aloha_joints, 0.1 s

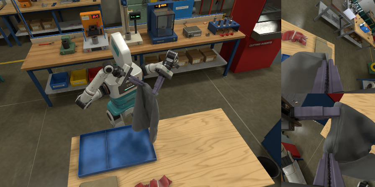R joints 128 35 -63 85 -56 88 -107, 388 -38 622, 28 69 -67, 11 -71 -69, 4. L joints 124 20 -69 59 121 -82 56, 513 -22 622, 27 -74 -61, -12 -66 74, 4. Torso joints 397. Base. Camera 1109 -521 1386, -59 39 -70, 58 81 -4
[2.168, 0.345, -1.213, 1.024, 2.115, -1.430, 0.982, 0.03, 2.241, 0.617, -1.099, 1.488, -0.969, 1.534, -1.862, 0.03, 0.397, 0.000, 0.000, 0.000]

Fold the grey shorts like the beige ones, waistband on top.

[2.168, 0.348, -1.212, 1.027, 2.115, -1.430, 0.984, 0.02, 2.241, 0.618, -1.098, 1.489, -0.968, 1.533, -1.862, 0.00, 0.397, 0.000, 0.000, 0.118]
